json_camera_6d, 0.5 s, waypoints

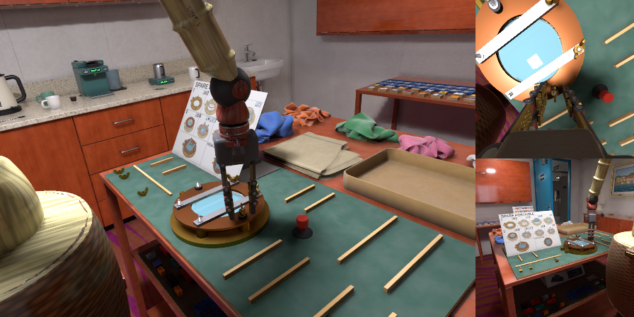R 9 111 751, 8 91 40, 99 -13 8, 36. Base. Camera 487, -8 -91 -40
{"arm": {"position": [0.009, 0.111, 0.751], "rotation": [-0.123, -0.387, 0.914, 0.989, -0.126, 0.080], "gripper": 0.036}, "base": [0.000, 0.000, 0.000]}

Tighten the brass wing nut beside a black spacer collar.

{"arm": {"position": [0.010, 0.113, 0.750], "rotation": [0.490, -0.382, 0.784, 0.868, 0.128, -0.480], "gripper": 0.000}, "base": [0.000, 0.000, 0.000]}
